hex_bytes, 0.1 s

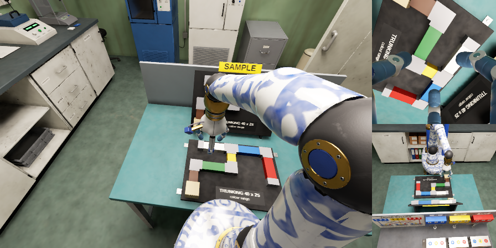R 92 520 361, 2 100 0, 11 0 99, 63, tips 0 -40 146, 34 20 146, -34 20 147. Base. Camera 1599, 0 76 65, 100 0 0

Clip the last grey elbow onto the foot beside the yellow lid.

80080080080F8067F58DE800800800800800800800800800800800800
